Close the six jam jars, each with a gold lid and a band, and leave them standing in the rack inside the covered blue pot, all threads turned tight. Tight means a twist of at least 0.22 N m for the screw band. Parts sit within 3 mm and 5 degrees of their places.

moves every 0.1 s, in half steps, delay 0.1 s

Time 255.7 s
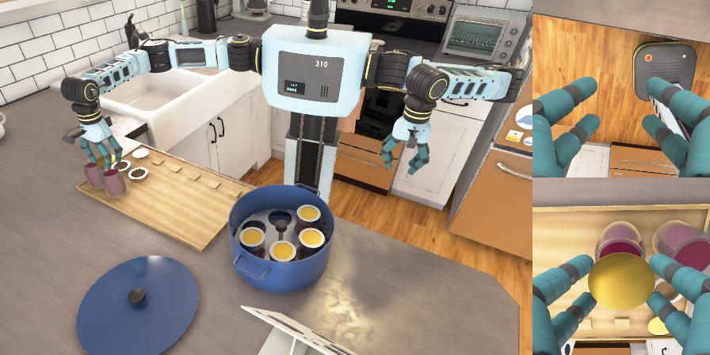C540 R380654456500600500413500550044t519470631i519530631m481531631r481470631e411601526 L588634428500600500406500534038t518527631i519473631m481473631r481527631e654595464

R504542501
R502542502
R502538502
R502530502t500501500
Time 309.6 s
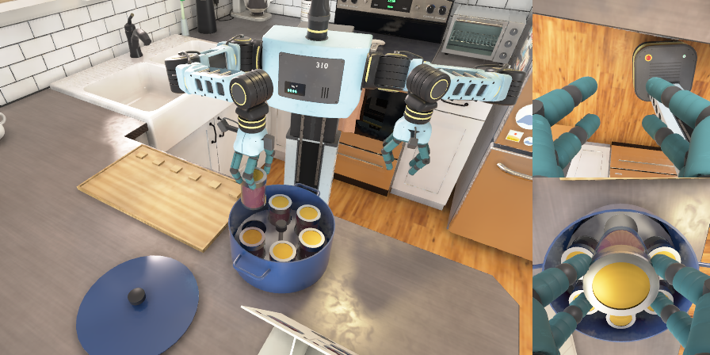C540 R493632410500600500550500587045t520470630i519531630m481532631r481468631e446593470 L589634427500600500406500534038t518527631i519473631m481473631r481527631e654596464

R494588503
R497598505
R499596504
R499578504
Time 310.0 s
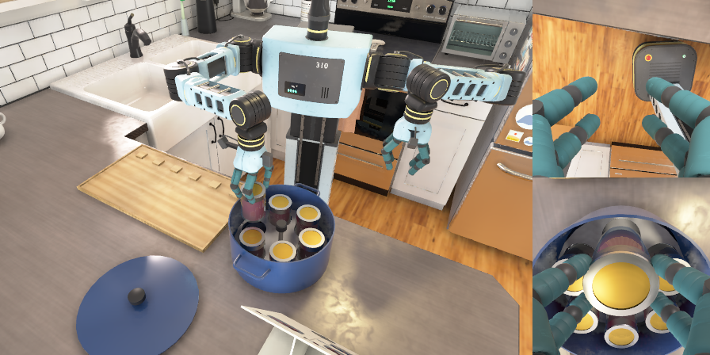C540 R492646410500600500550500587045t520470630i519531630m481532631r481468631e444600470 L589634427500600500406500534038t518527631i519473631m481473631r481527631e654596464

R499560504
R499546504
R499540504
R499536504
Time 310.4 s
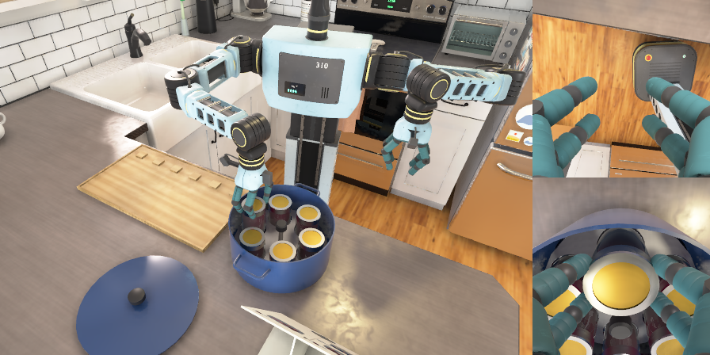C540 R493657410501600500550500587045t520470630i519531630m481532631r481468631e444604470 L589634427500600500406500534038t518527631i519473631m481473631r481527631e654596464

R499534504
R498522502
hold
hold
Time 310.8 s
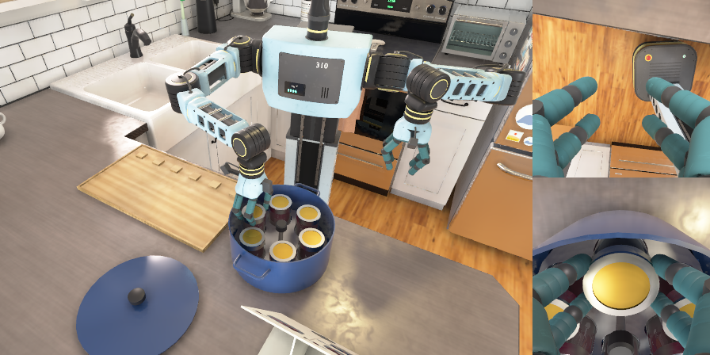C540 R492663410501600500550500587045t520470630i519531630m481532631r481468631e444606471 L589634427500600500406500534038t518527631i519473631m481473631r481527631e654596464

hold
R499500504t499514497i500478494m500477494r500523494
Rt500501500i500501500m500501500r500501500
Rt500498500i500502500m500502500r500498500
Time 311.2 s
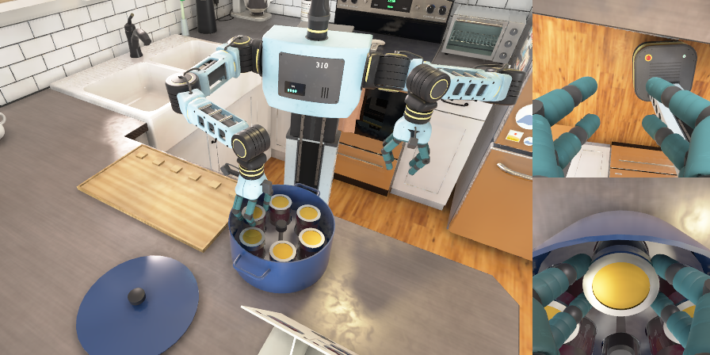C540 R492663410501600500550500587047t520469630i519532631m481533631r481467631e444606471 L589634427500600500406500534038t518527631i519473631m481473631r481527631e654596464

Rt500497500i500503500m500503500r500497500
hold
hold
R500492502
R500478502
